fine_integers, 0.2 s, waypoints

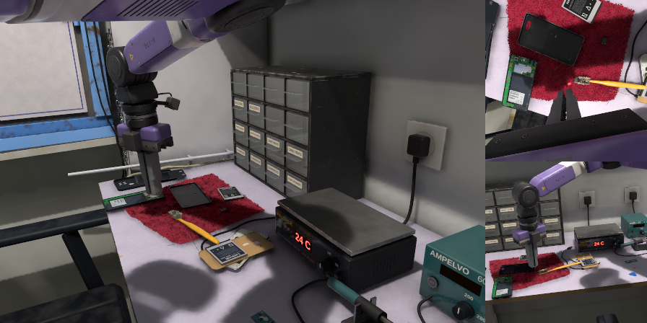R 574 519 75, 5 2 -100, 54 -84 1, 5. Camera 442 -221 367, 40 86 -31, 90 -44 -3
57444,51883,7491,-30068,-8805,-887,483

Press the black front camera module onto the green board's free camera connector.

59243,56626,6816,-30946,-4938,-1135,0
